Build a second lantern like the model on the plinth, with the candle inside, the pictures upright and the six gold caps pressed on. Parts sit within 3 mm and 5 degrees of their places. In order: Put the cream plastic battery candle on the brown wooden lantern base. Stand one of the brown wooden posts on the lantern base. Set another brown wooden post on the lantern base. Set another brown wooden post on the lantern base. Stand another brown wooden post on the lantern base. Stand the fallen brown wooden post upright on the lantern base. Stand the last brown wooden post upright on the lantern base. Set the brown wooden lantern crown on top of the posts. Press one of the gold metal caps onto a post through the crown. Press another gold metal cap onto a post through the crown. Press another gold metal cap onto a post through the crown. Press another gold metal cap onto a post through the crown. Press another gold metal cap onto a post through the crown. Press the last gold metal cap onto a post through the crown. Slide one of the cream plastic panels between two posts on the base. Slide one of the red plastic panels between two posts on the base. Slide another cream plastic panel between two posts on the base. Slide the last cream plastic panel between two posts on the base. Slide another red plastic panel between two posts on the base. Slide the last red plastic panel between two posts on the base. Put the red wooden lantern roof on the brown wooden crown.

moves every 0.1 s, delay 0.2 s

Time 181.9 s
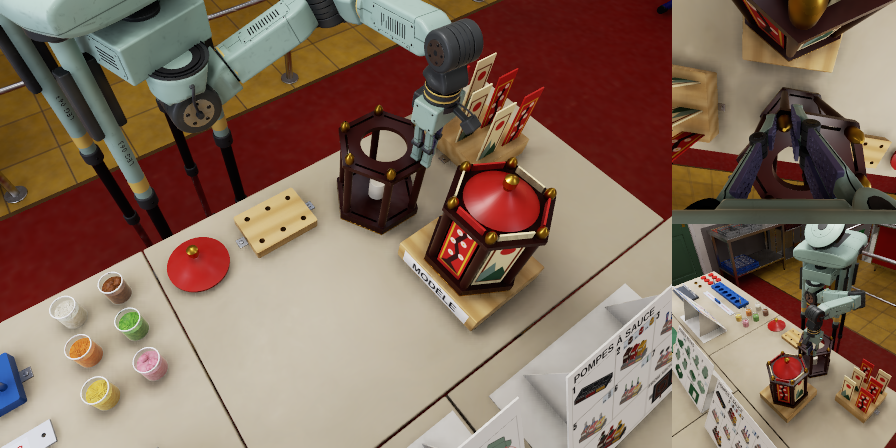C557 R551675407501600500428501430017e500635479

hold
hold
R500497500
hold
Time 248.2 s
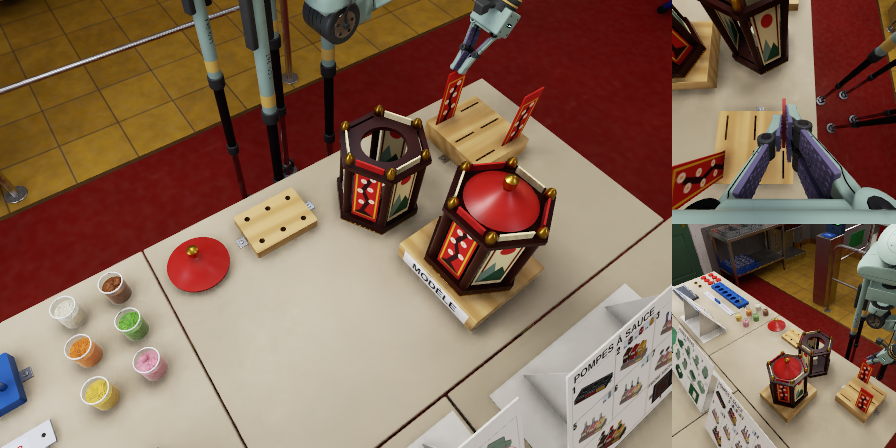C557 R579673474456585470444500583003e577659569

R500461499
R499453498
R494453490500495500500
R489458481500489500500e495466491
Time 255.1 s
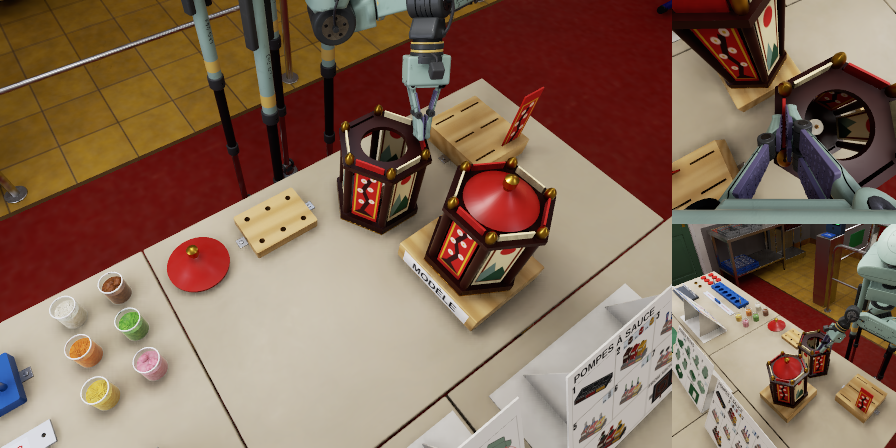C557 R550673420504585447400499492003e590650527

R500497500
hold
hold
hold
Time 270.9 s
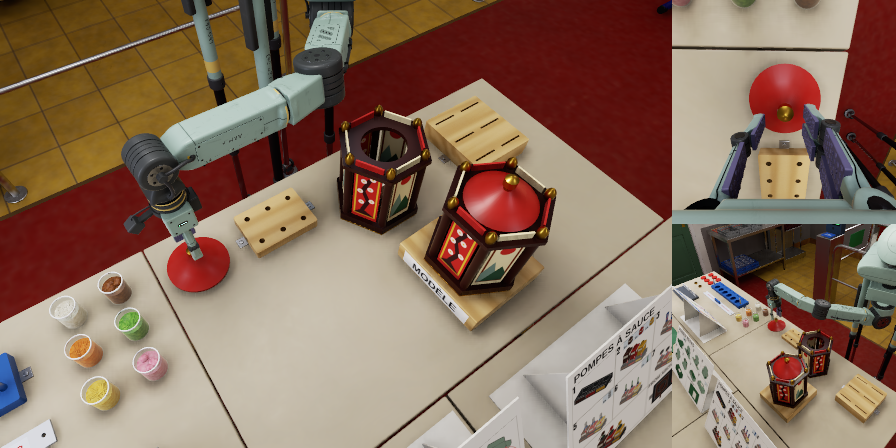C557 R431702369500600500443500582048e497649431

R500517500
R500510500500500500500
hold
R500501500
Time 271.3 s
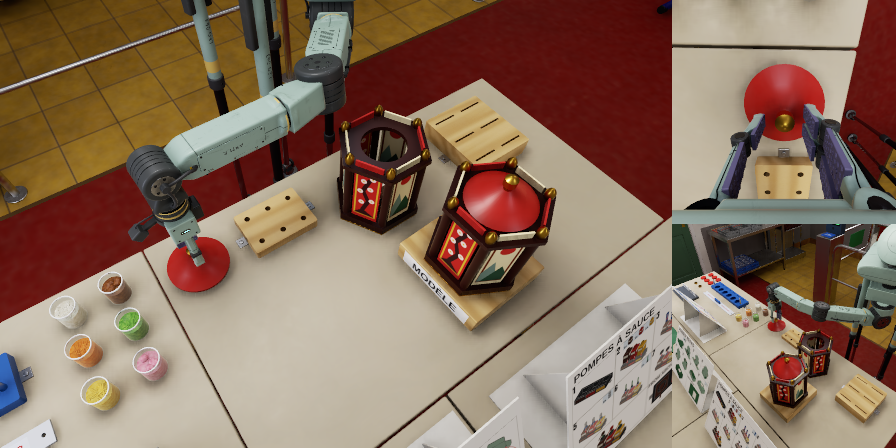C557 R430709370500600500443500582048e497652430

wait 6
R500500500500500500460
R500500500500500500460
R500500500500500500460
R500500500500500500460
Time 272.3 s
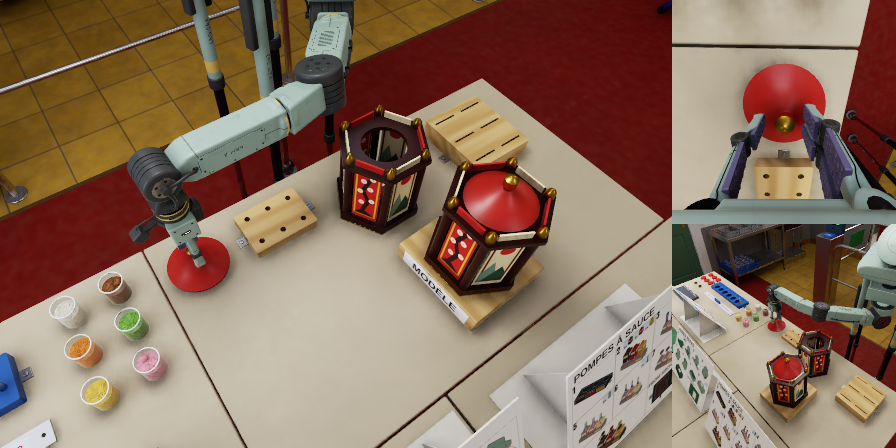C557 R430709370500600500443500582047e497652430

R500500500500500500466
hold
hold
hold
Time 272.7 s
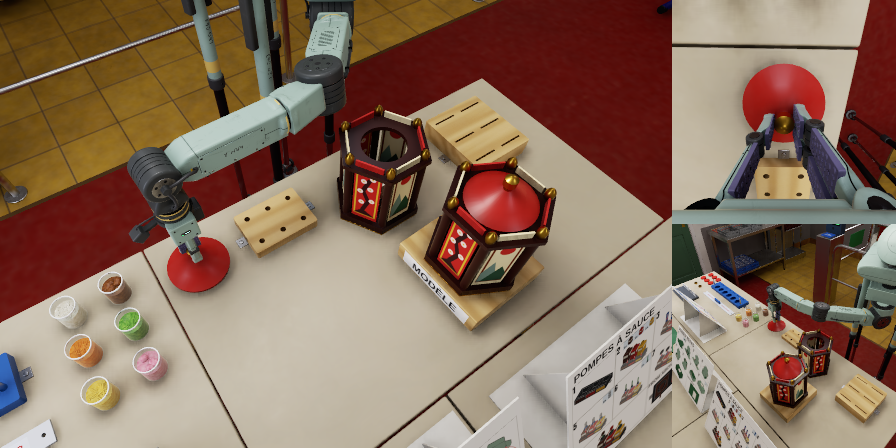C557 R430709370500600500443500582023e497652430

hold
hold
R500487500
R502474502
R512462510
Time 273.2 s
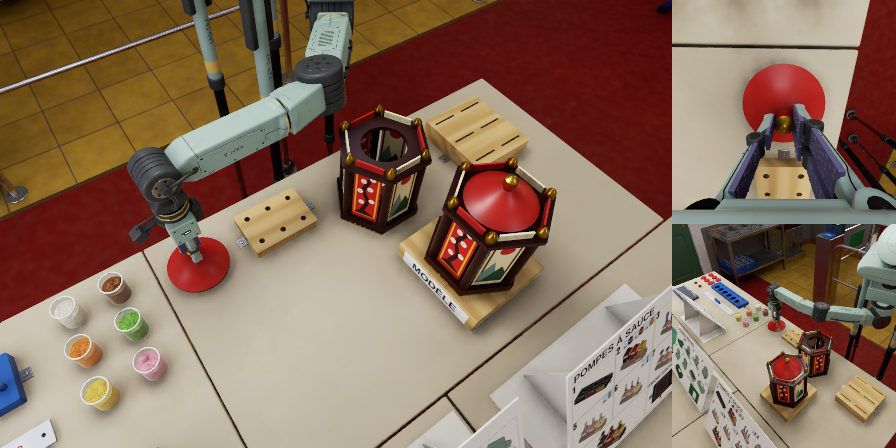C557 R430709370500600500443500582023e497652430

R523459519
R531459525
R534460528
R535462529
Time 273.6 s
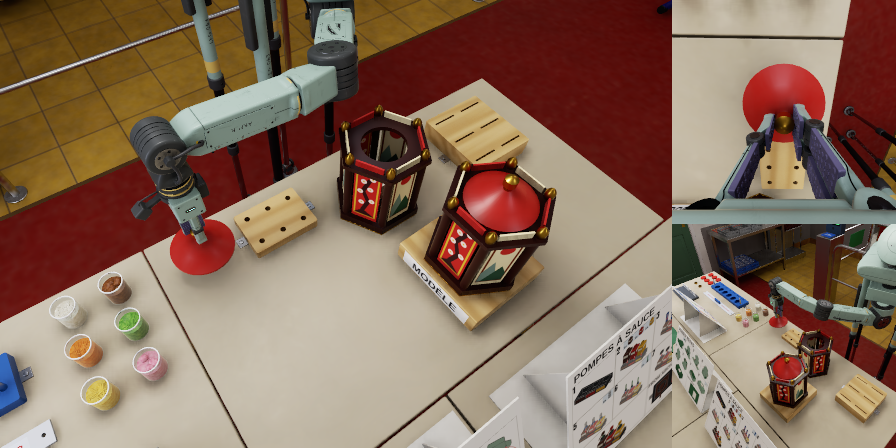C557 R436694375500600500443500582023e504645432

R534463529
R535462529
R534463529
R534463529e533486518
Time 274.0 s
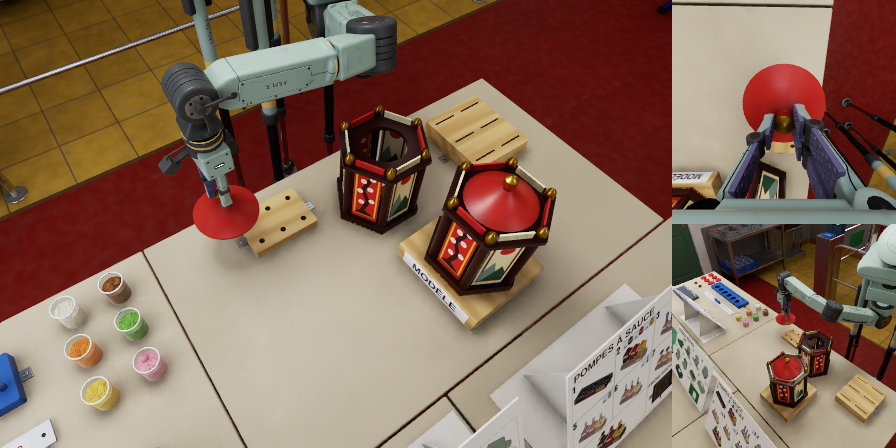C557 R451679387500600499443500582022e521635438

R535463529e532493516
R537465527e531493518
R540467526
R544473523
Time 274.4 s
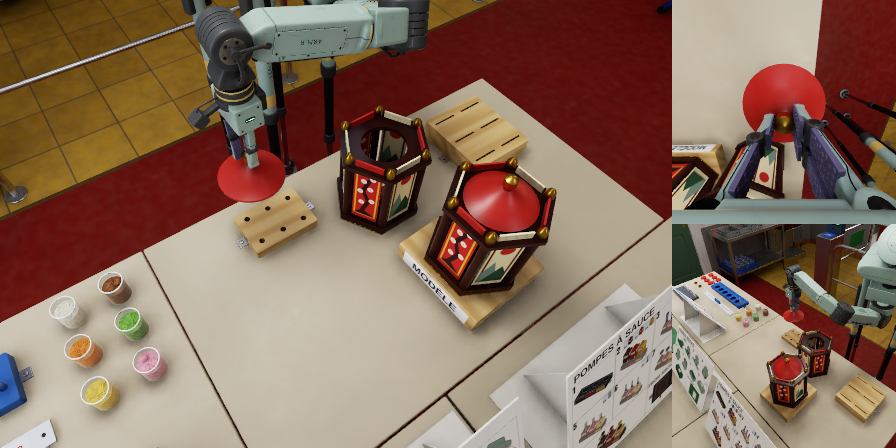C557 R465664398500600500443500582022e536628445

R548478520
R553484516
R556489513
R558493511e534503531
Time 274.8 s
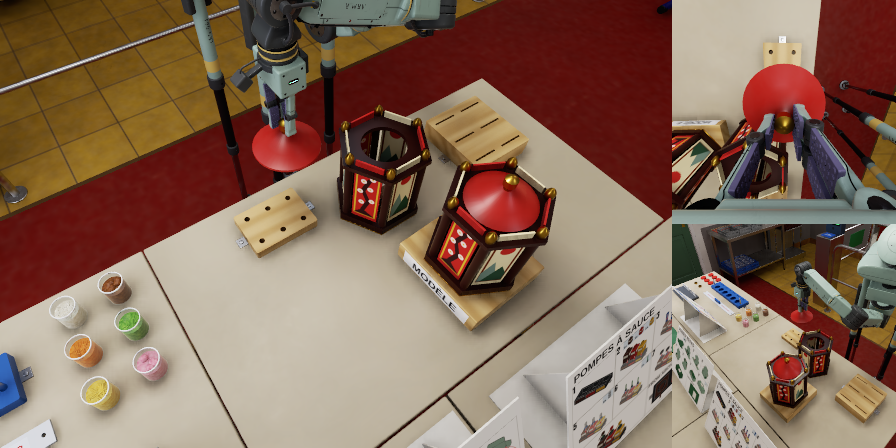C557 R483653408500600500443500582022e550625456

R558495511e532504533
R556495510
R557495510
R557497509
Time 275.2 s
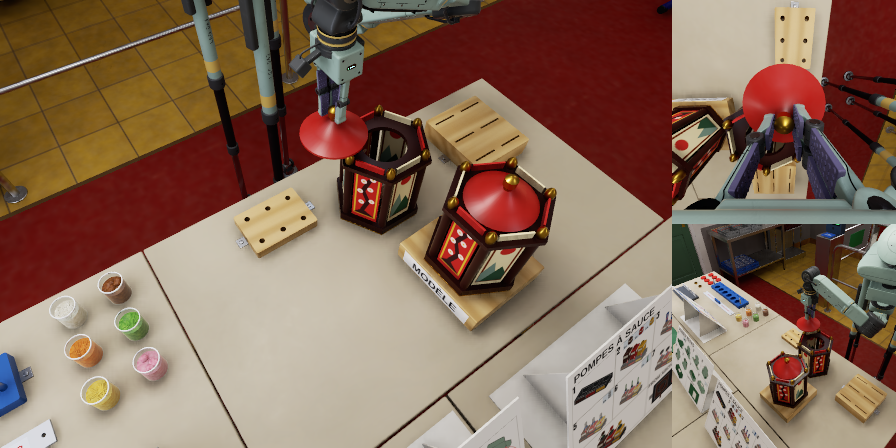C557 R507650412499600500443500582022e564627469

R551501509e521508527
R535510506e516507522
R517518503e510504516
R505515501e504501509
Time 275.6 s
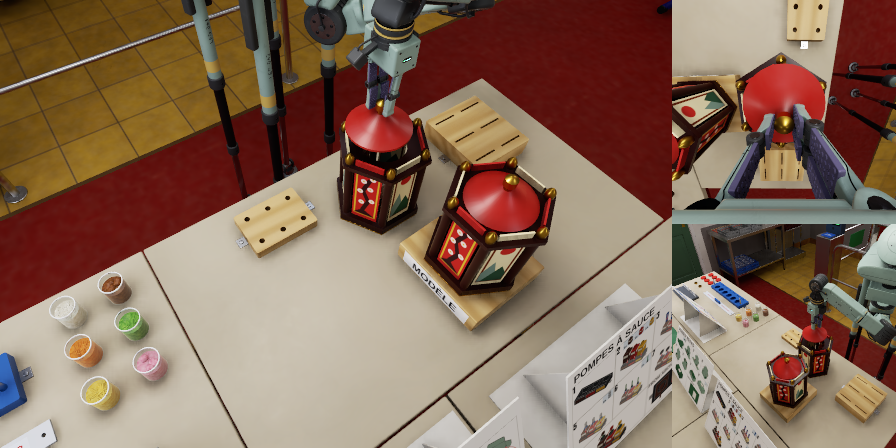C557 R529650416499600500443500582022e574630480

R500506500
hold
R500499500
hold
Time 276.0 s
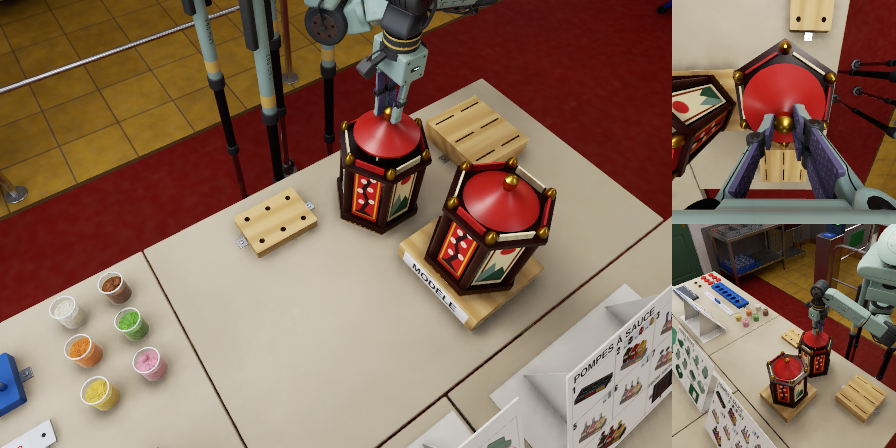C557 R531655417500600500443500582022e577631485

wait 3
R499505500
R499510500
R499513500
R500513500
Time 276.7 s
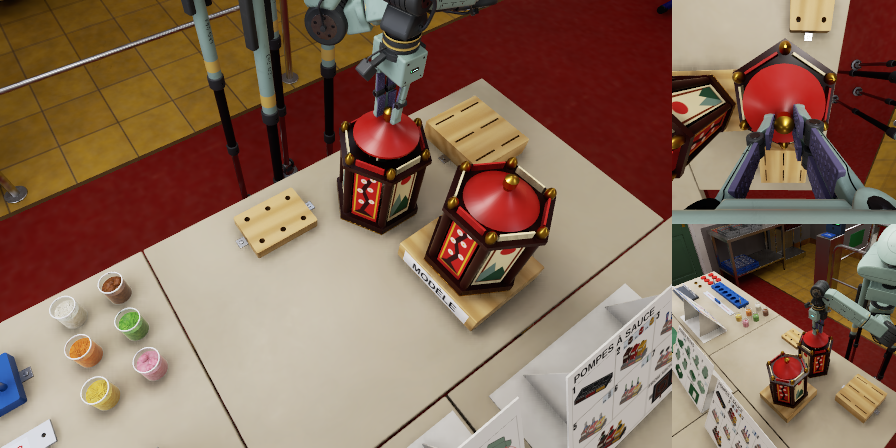C557 R531656417500600500443500582022e577632485

R500513500
R500512500
R499507500
hold
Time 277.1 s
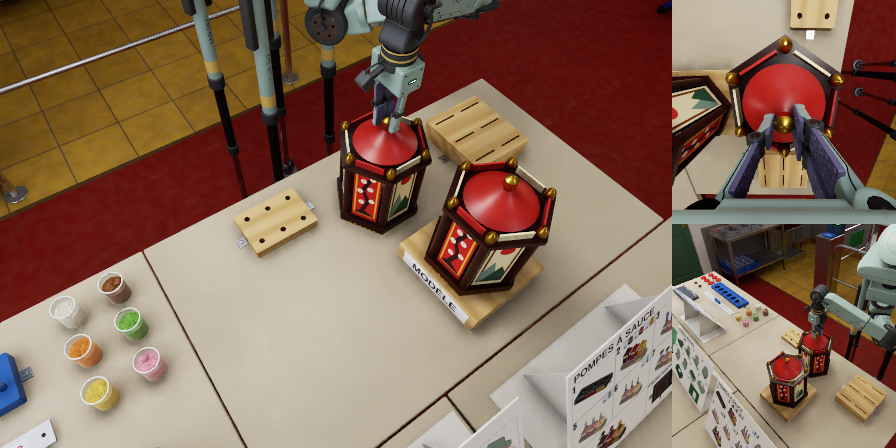C557 R531662417500600500443500582022e579634485

hold
hold
hold
R500501500500500500537
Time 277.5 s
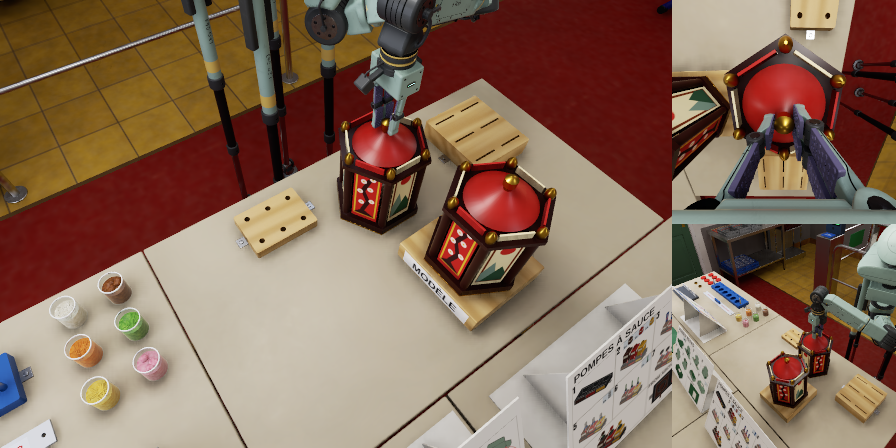C557 R531663416500600500443500582022e579635485

hold
hold
hold
hold
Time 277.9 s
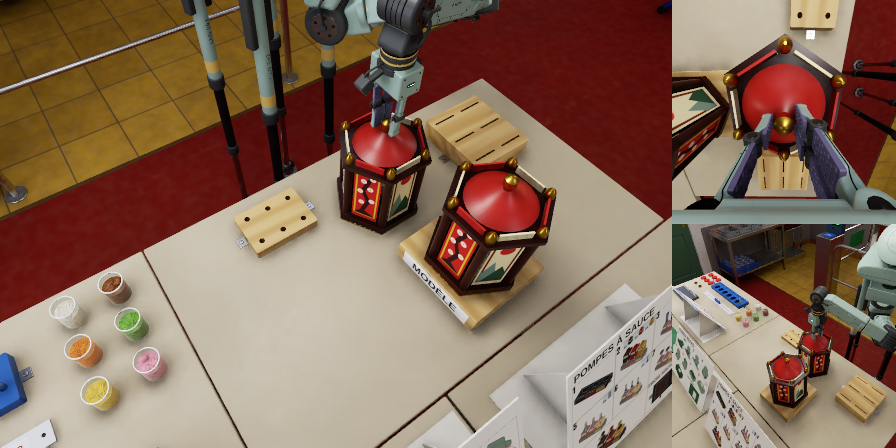C557 R531663416500600500443500582031e579635485

hold
hold
hold
hold
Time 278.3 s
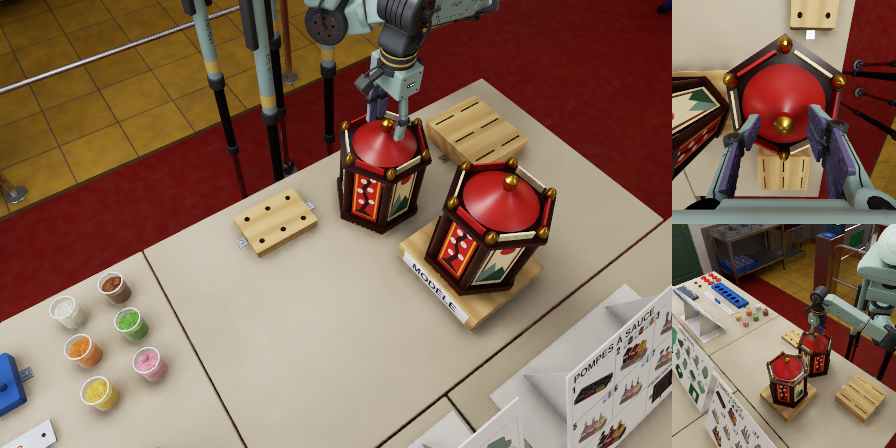C557 R531663417500600500443500582060e579635485

hold
R500489500
R500477502
R498466508
R495464517
R492476532
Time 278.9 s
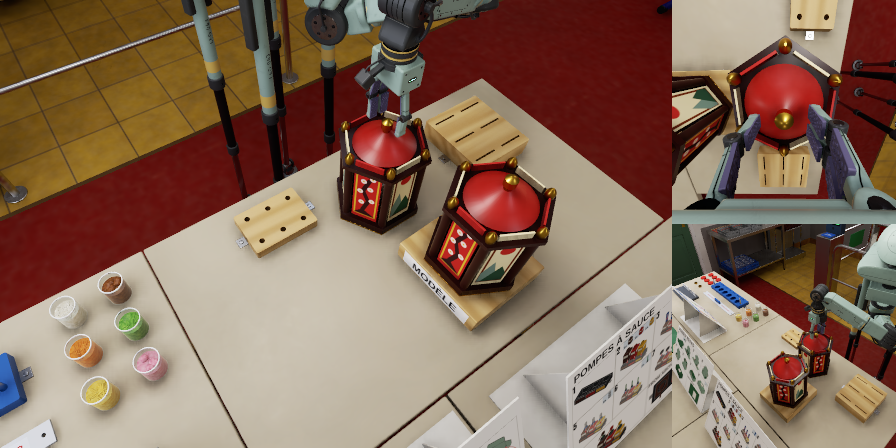C557 R531659417500600500443500582060e578633485

R489492545
R487500552
R487501551
R489501542
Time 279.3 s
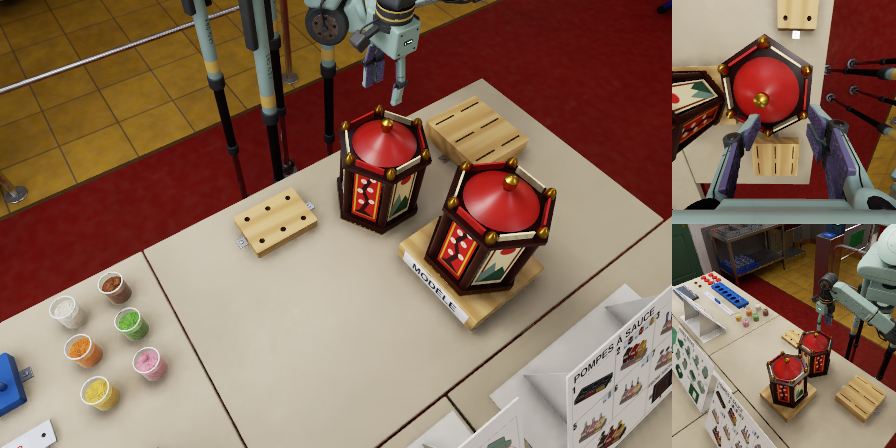C557 R528649429500600500443500582060e578628492

R492502531
R496501517
R499501506
hold
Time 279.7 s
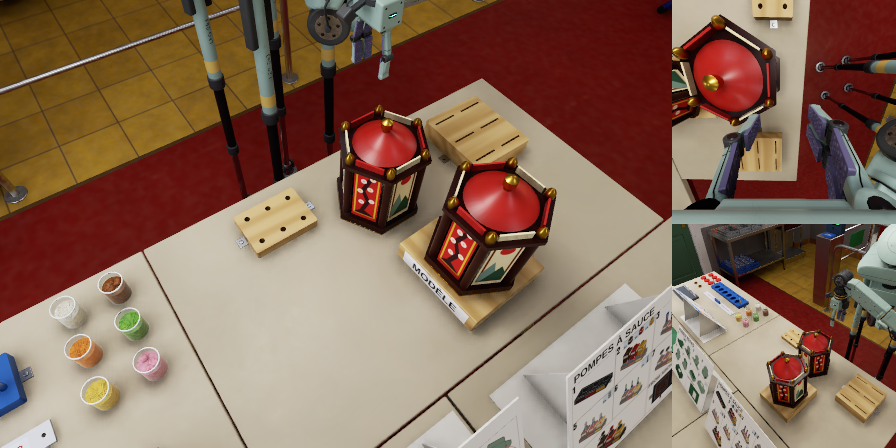C557 R523649446500600499443501582060e581629503

hold
hold
hold
hold
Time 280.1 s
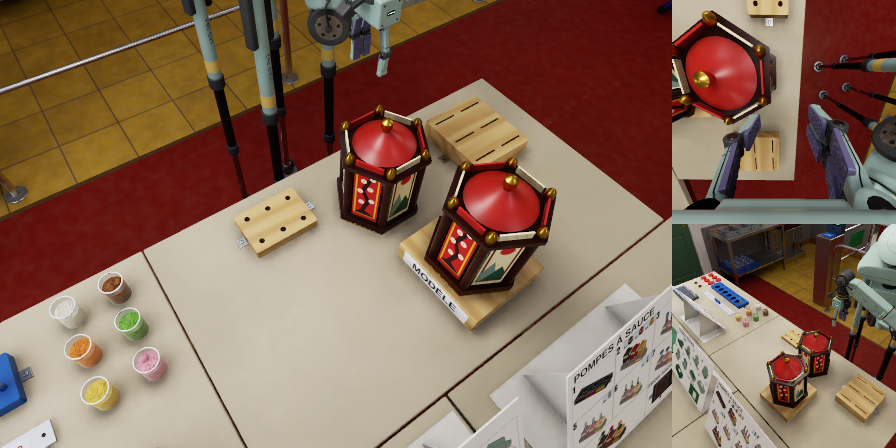C557 R523650448500600500443500582060e581629504

hold
hold
hold
hold
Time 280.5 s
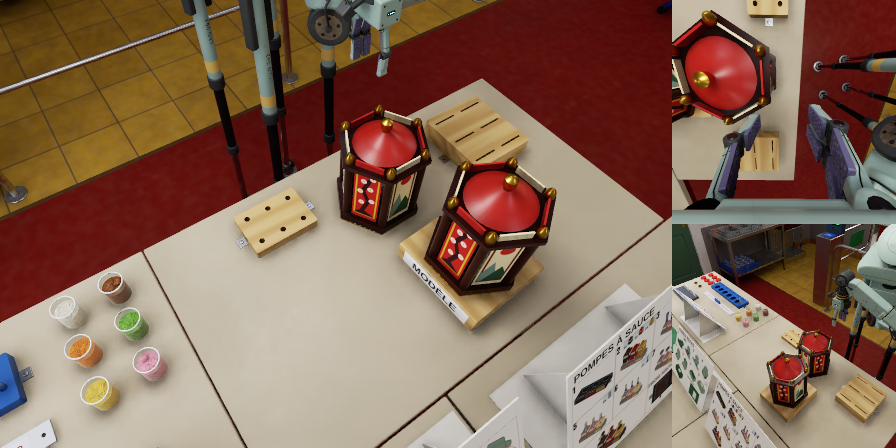C557 R523650448500600500443500582060e581629503

hold
hold
hold
hold
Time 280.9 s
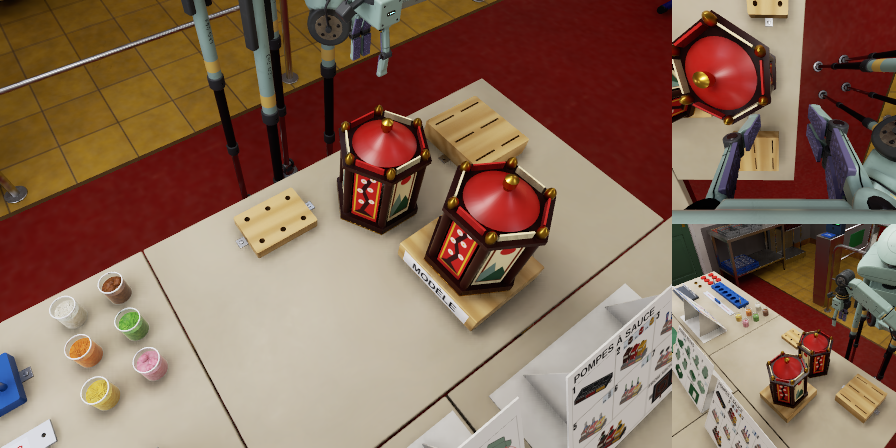C557 R523650448500600500443500582060e581629503

done
